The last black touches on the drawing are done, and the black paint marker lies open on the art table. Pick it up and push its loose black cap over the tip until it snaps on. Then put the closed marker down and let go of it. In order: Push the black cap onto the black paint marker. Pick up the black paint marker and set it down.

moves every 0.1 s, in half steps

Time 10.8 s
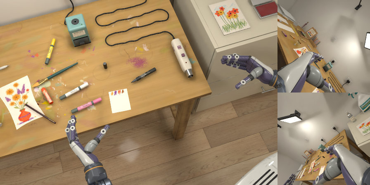C564 R574739379403502474474503597096t515488623i521606624m504606625r487607622l472604602e643779298 L452737332526504596596502474096t515512623i521394624m504394625r487393622l472396602e484781212

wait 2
Ri501500500r500489501l500498501
Ri502500500m501500500r500458494l502476507
Ri502500500m502500500r502437467l506446496
Rm502500500r503450448l507439468
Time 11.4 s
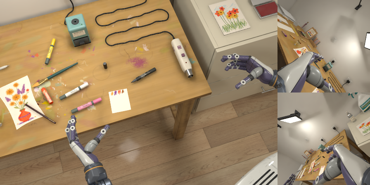C564 R574739379403502474474503597096t515488623i523605624m505606625r488562613l474576609e643779298 L452737332526504596596502474096t515512623i521394624m504394625r487393622l472396602e484781212

Rl505462455
Rl501489465
Rl500500486
Rr500500495l501500495
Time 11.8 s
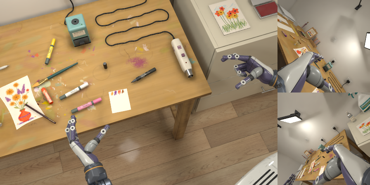C564 R574739379403502474474503597096t515488623i523606624m506606625r490540571l478538563e643779298 L452737332526504596596502474096t515512623i521394624m504394625r487393622l472396602e484781212

Rl501501496
Rr500501497l500501497 Li501500500r500511501l500502501
Li502500500m501500500r500542494l502524507
Li502500500m502500500r502563467l506554496
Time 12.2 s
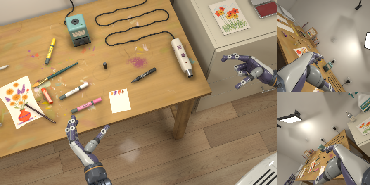C564 R574739379403503474474503597096t515488623i523606624m506606625r490540566l479539560e643779298 L452737332526504596596502474096t515512623i522395624m504394625r487410622l472403606e484781212

Lr503550448l507561468
Lr502523457l505538455
Ll501511465
Ll500500486
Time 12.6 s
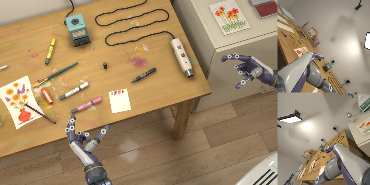C564 R574739379403503474474503597096t515488623i523606624m506606625r490541566l479539559e643779298 L452737332526504596596502474096t515512623i523394624m506394625r490461571l479462566e484781212

Rt500501500i500499500m500499500 Lt500499500i501501500m500501500r500499495l500499494
R492504502503500497500t500512501i500485501m500488500 L500504508498500501500t500488501i500515501m500512500
R483508507507502494500 L499510519496502501500i500515501
R468516511513502488500t500514501i501487500m500488500 L499518535492504502500t500486501i500513500m500512500
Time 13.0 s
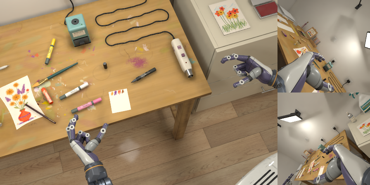C564 R572739379403505474474502597082t515497624i523593626m506597625r490541566l479539559e643779299 L452738333526505596596502473082t515503624i523407625m506403625r490460566l478461560e483781213

R455522516518504483500t500511500i501489500m500488500 L497526551489506505500t500488500i500511500m500512500
R443530520523504477500t500512500i500488500m500488500 L498532563485506506500t500487500i500512500m500512500
R435532522526506474500t500512500i500488500m500488500 L497536571483508507500t500488500i500512500m500512500
R432534523529506471500t500511500i500488500m500488500 L498538575483508507500t500489500i500512500m500512500
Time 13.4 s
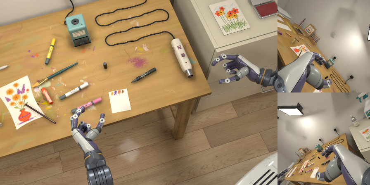C564 R562745383405521478476492597054t515511624i524579625m506583625r490541566l479539559e640779303 L452744345530514594595503469053t515488624i523421625m506418625r490460566l478461560e477782223

R430534523529506471500t500510500i500495500m500488500 L498538577483508507500t500490500i500505500m500512500e452496561
R429536521529506471500t500509500i500495500m500495500 L498540577483508507500t500491500i500505500m500505500e455494562
R431536521530506473500t500503500i500497500m500495500 L498538577483508507500t500498500i500503500m500505500
R431534521530506473500t500503500e456506520 L496538576481508507500t500497500
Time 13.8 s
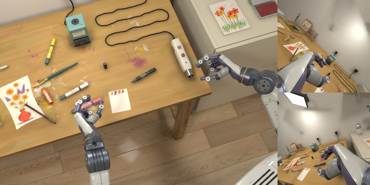C564 R549753388410542488477477594034t515522625i524571625m506572625r490541566l479539559e634779308 L452752359534526590593504463034t515478624i523429625m506428625r490460566l478461560e468782235

R429534521529506471500t500502499m500497499r500500499e449506520 L498538577481508507500t500497499i500502499m500503499l501500499
R429536521529506471500t501510498i499495499m500495498r500500497l500500498e447504519 L496538578481508507500t501489498i500505499m500506498r500500497l501500498
R429536521528506472500t500504499i500498499m500498499r500500499l501500500e456500520 L498538575483508507500t500497500i500502500m500502500r500500499l500500499
R425538522527506470500t500507499i500496499m500496499r500500498l501501498e463492531 L498538577483508507500t500494499i500503500m500503500r500500498l500499498
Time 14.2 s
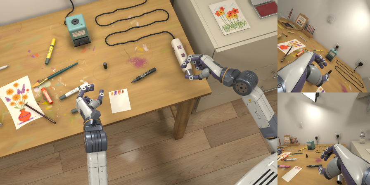C564 R535761392420560501474463589023t516528623i523567625m506567624r490541565l479539558e625780312 L452760374538538584591503458022t516471623i523433625m506434624r490460564l479461558e462779248

R423540523525504468500t499496501i500503501m500502501r500500502l500500501e458490534 L498540577485508506500t499505501i500497501m501497501r500500502l500500501
R422540525520502466500e444490536 L498538577485508506500
R418540527515502463500e440480547 L498538577485508506500
R418538527510502462500e449464566 L498538577485506506500m500499500
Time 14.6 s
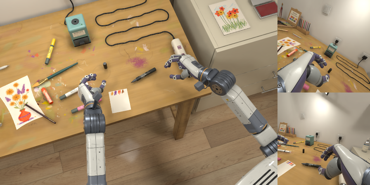C564 R520769398436576512466458584029t515525624i523569626m506569625r490540566l478539559e615777320 L451768389541548578588503452029t515475624i523431626m507431625r490460566l479461559e459775262

R420538526506500461500e457450576 L500538577486506504500
R426538524502500460500e455442577 L502538574486506504500
R430536523500500463500e450436574 L498536569489506505500
R439530521500500469500e451438563 L498532561489504505500
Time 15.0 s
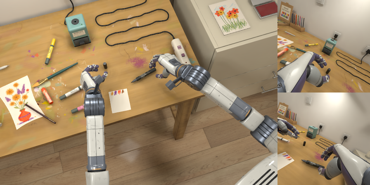C564 R506777403457589514456466583029t515525624i523570626m506569625r490540566l478539559e606767335 L451776404542556571586501449030t515476624i523430626m507431625r490460566l479461559e459769276

R449526518501500473500e456444551 L499526550491504505500
R462518512501500479500e462456537 L500518539
R473514507500500485500e471468524 L501512527496502501500
R485508506e485480514 L500506515
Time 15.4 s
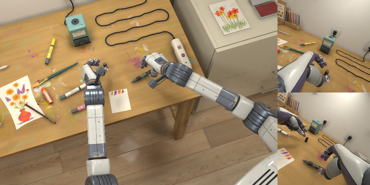C564 R499782406471595514452473583029t515525624i523570626m506569625r490540566l478539559e598757343 L451780412543560568585500447030t515476624i523430626m507431625r490460566l479461559e460766284

Re493490506 L502502506498500501500
R498500501500500500500
R499498498 L500498500
hold
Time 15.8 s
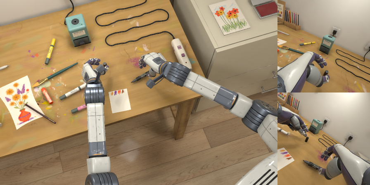C564 R498782406472595514451474583029t515525624i523570626m506569625r490540566l478539559e598756344 L451780413543561567584500447030t515476624i523430626m507431625r490460566l479461559e461765285

hold
R500502500499500498500
R497506503498498494500 L500506506
R493512504494498487500e484476517 L500512515
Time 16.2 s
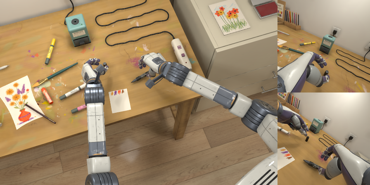C564 R497783406474596513450476583029t515525624i523570626m506569625r490540566l478539559e597756344 L451781413543561567585500447030t515476624i523430626m507431625r490460566l479461559e461765285

R489520507490500478500e470456527 L502522522
R488526508486500473500e458444528 L501530525
R488526508486500471500e451440524 L503534518
R487526506486500473500e448444516 L503532512
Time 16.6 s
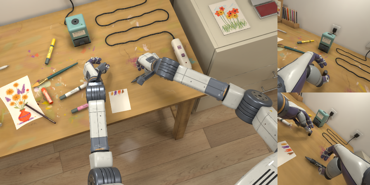C564 R496788407492600504447492585029t515525624i523570626m506569625r490540566l478539559e590746349 L452786417543561567584500446030t515476624i523430626m507431625r490460566l479461559e463763289

R491528505490500480500e458456512 L504528505
R495530504492500488500e471468506 L502522506
R499528502e486482504 L501516504
R500520500499500498500e493490504 L503510503
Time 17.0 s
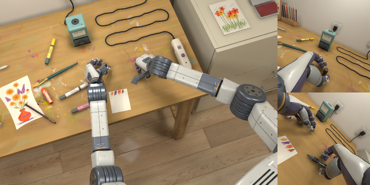C564 R495793407500600500447500585029t515525624i523570626m506569625r490540566l478539559e583739350 L452791418543561567584500447030t515476624i523430626m507431625r490460566l479461559e464763290

R500514500e499494504
Re502492506 L502502499
R500504500
hold
